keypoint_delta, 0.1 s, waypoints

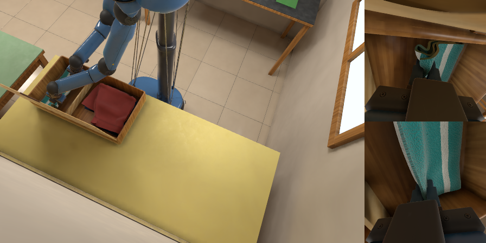R -586 1358 864, -32 94 14, -86 -35 38, 11. L -669 1359 682, -31 94 14, -86 -34 38, 15. Base. Camera 1403, 8 92 39, 100 -9 0

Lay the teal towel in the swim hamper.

R503502499510504496485493507 L502500498490497506509505496 B500500500
